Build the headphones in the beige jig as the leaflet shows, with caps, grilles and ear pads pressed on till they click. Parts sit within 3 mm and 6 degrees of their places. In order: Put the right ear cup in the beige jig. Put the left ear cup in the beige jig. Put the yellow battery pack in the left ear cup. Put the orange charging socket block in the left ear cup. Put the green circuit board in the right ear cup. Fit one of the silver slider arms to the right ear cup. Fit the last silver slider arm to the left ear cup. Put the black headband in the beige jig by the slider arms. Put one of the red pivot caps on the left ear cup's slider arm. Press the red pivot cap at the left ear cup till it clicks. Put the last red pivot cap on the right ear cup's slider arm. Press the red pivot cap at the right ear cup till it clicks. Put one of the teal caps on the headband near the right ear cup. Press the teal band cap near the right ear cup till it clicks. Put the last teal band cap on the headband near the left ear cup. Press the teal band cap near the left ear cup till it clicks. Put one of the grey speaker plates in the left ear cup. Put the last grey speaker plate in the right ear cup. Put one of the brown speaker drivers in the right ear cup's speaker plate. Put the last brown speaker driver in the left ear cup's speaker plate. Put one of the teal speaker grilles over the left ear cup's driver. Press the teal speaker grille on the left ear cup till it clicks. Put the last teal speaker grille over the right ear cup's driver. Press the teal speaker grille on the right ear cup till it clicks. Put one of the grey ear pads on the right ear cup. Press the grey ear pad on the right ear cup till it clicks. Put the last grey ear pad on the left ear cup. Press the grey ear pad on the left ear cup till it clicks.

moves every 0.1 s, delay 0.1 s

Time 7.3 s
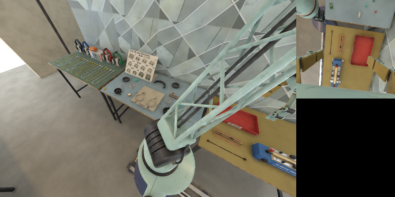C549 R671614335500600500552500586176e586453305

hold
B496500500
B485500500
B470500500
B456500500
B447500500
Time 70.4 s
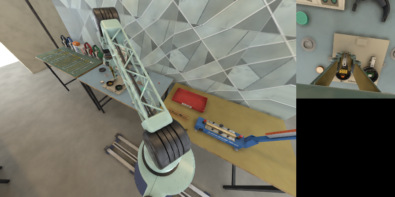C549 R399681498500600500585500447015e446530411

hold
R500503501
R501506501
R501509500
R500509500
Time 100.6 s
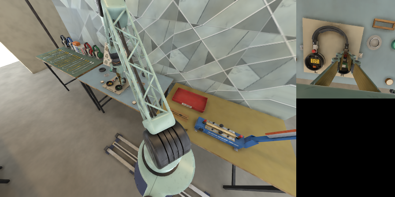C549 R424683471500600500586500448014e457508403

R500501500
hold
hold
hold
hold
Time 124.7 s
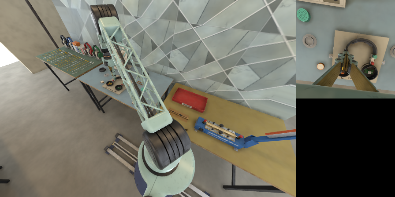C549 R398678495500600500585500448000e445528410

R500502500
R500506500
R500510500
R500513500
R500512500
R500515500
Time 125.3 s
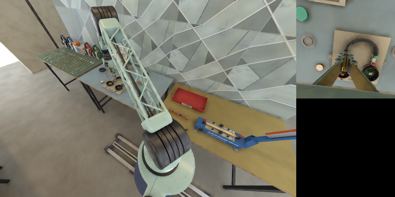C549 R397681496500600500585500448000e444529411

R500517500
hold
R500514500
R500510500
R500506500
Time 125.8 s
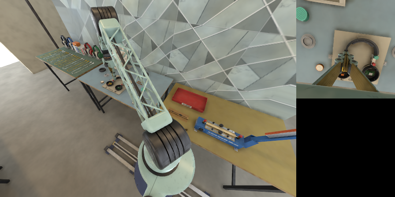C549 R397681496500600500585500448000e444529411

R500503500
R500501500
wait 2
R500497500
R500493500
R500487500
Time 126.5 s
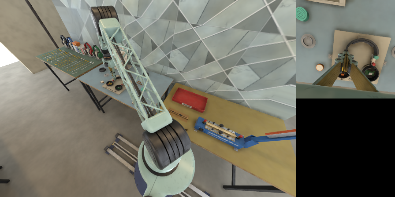C549 R398680495500600500585500448000e445528410

R500484500
R500486500
R500491500
R500496500
hold
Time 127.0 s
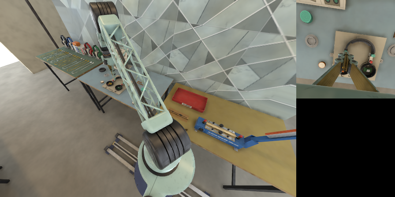C549 R398674495500600500585500448000e446525408

hold
hold
B502500500
B509500500
B522500500
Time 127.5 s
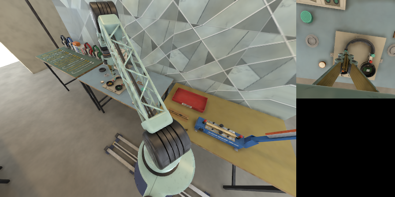C549 R397674495500600500585500448000e445525409

B537500500
B548500500
B553500500
B551500500
B544500500
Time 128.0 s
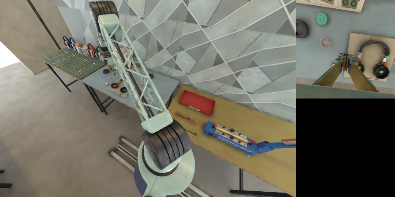C549 R398674495500600500585500448000e446525408

B532500500
B516500500
hold
hold
hold
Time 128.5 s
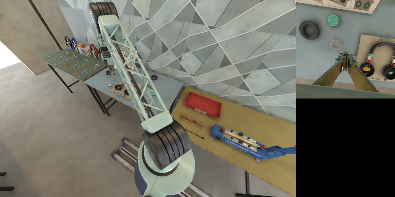C549 R398674495500600500585500448000e445525409

hold
hold
R499496501
R498494504500500500540
R492495514500500500540
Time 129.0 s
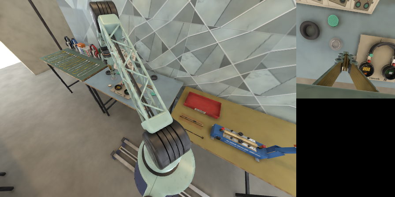C549 R397672496500600500585500448000e446525408

R486502524500500500540
R482510531500500500540
R483516529500500500540
R487521522501500501538
R492523513
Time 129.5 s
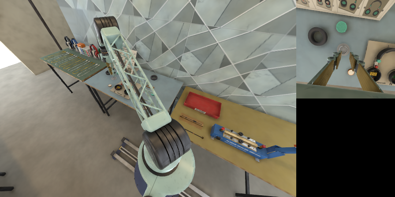C549 R390677508501600499585499448051e442544415

R497518505
R499512501
R500506500
hold
hold
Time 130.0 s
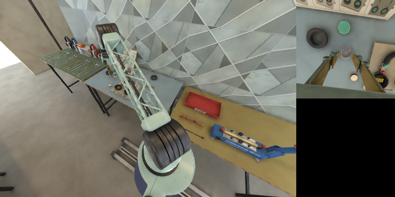C549 R389683510500600500585500448060e441548417

hold
hold
hold
R501500500
hold
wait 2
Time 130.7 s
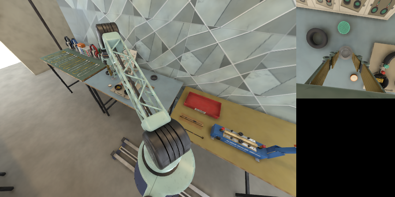C549 R389683510500600500585501448060e441547416

R500504500
R500509500
R500513500
R500513500
R500509500500499500500
R500506500
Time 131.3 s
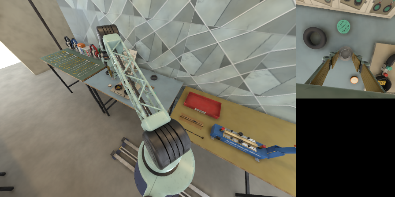C549 R389688510500600500585500448060e441550417

hold
hold
R500500500500500500482
hold
hold
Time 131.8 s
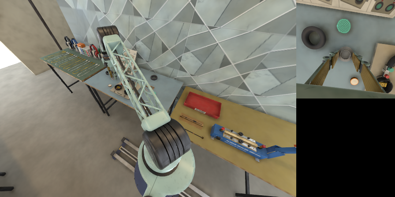C549 R389689510500600500586500449055e441551418

hold
hold
hold
R500494500
R501488498
R504478491
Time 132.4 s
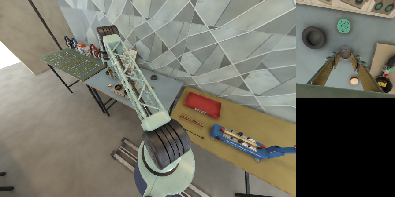C549 R390686509500600500586500449046e441549417

R509474482
R515475470
R520481461
R524487453
R526490448
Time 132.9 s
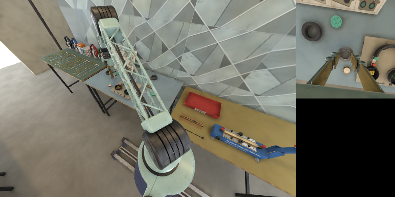C549 R398676493498600502586502449046e446523407

R527493447
R527496447
R525498451
R523500455
R519503464
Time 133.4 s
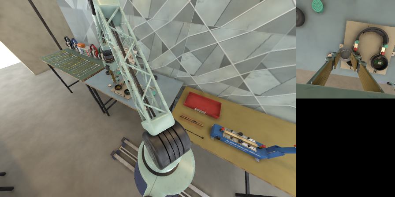C549 R411674467498600502586503449046e452502396

R514507472
R507510485
R502510495
R500507500
hold
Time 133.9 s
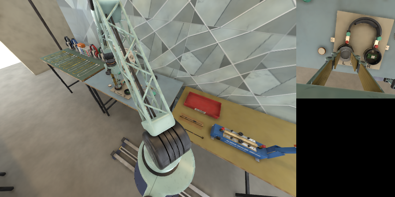C549 R415678459500600500586500449046e452501395

hold
hold
R499503500
R499506500
R499508500
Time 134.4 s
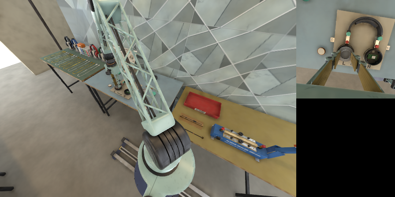C549 R415679460500600500586500449046e451502396

R500507500
hold
R500501500
hold
hold
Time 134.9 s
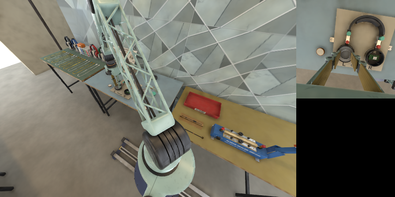C549 R415681460500600500586500449046e451503396

R500500500500501500510
R500500500500501500507
hold
hold
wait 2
R500494500
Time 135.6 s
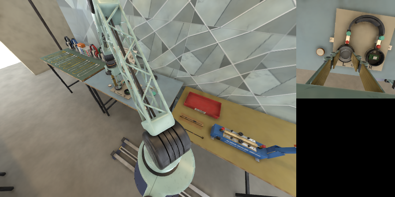C549 R415681460500600500585500448053e451503396

R502488500500500500507
R514484498
R530486497
R545491496
R554496495
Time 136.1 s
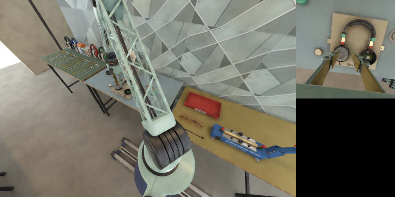C549 R426675459499600501585501448060e459496394

R559501494
R562502494
R563502494
R563503494
R562503494
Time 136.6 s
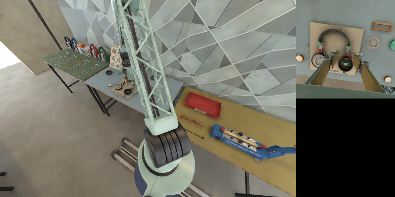C549 R458676455498600501585502448060e478490397

R559504494
R555506494
R550508494
R541510496
R531511498
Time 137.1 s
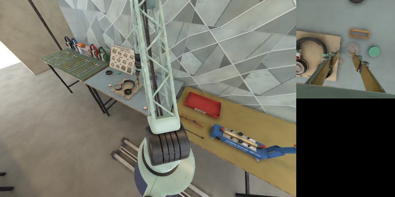C549 R485679452498600500585502448060e496489400

R517511499
R507510499
R501507500
hold
hold
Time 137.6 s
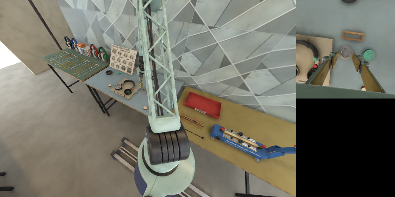C549 R490683452499600500585500448060e498491403

hold
R500504499
R499508499
R499512500
R500513500
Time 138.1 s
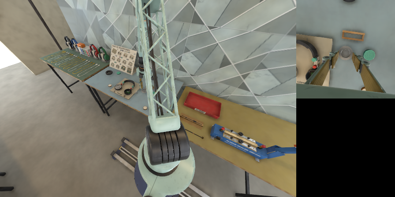C549 R489686452500600500585500448060e497493404

R500511500
R500506500
hold
R500500500501500500482
hold
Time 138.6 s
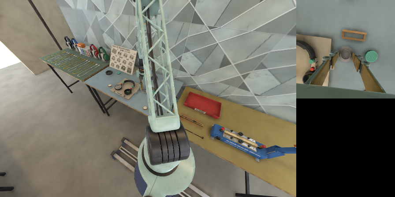C549 R489689452500600500585500448060e497495406

hold
hold
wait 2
R500494500
R499487500
R491478497
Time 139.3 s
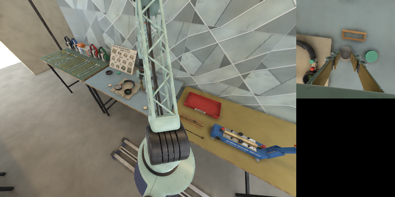C549 R489687452500600501585501448046e497493404

R480474495
R466475492499500499500
R455481490
R445489488
R441493486
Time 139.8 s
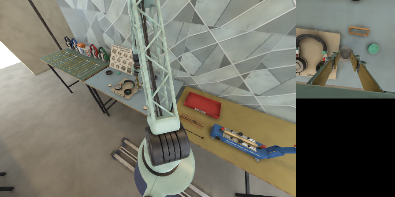C549 R474676448501600501585499448046e484486395

R443496486
R448499487
R458503489
R468506492
R482509496
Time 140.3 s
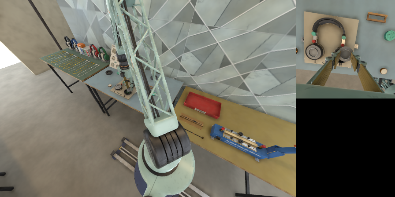C549 R448675442502600501585499448046e468487390

R494509499
R500507500
hold
hold
hold
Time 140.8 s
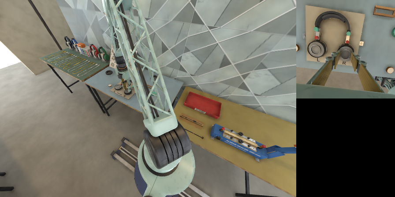C549 R445678441500600500585500448046e467489391

R500504500
R500507500
R500508500
R500507500
hold
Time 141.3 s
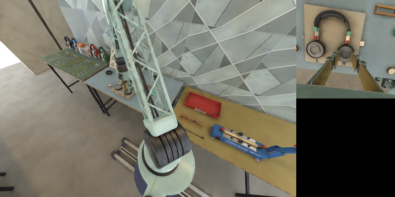C549 R445680441500600500585500448046e466491393

hold
hold
R500500500500500500510
R500500500500500500507
hold
hold
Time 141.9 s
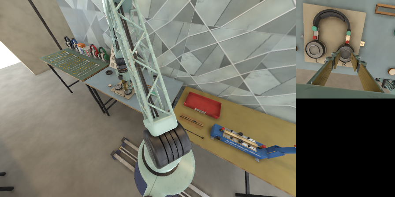C549 R445681441500600500585500448050e466491393

hold
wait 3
R500493500
R502487498
R513485486
R525488474
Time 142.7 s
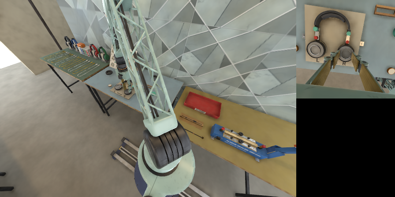C549 R445677440500600500585500448053e468487390

R535493463
R541497457
R545502454
R546503452
R546504451
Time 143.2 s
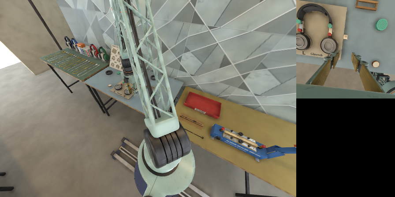C549 R465675420499600502585502448053e480478384

R545505452
R543506455
R539507459
R531509466
R523510474
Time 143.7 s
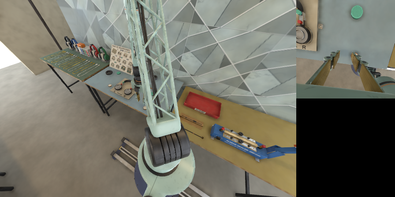C549 R487678396499600502585502448053e491477387

R515510486
R508510494
R502507498
hold
hold
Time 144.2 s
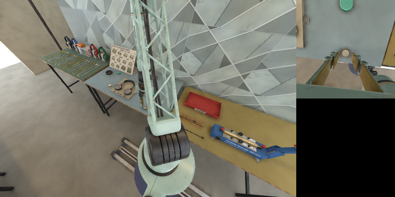C549 R493683390500600500585500448053e493480391

R500500500
R500501500
R500504500
R500509500
R500513500
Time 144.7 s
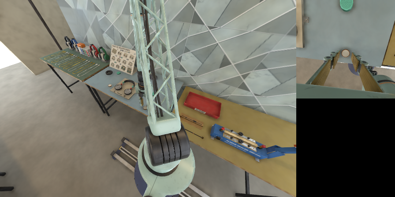C549 R493684391500600500585500448053e492482392

R500513500
R500510500
R500505500
R500502500
hold
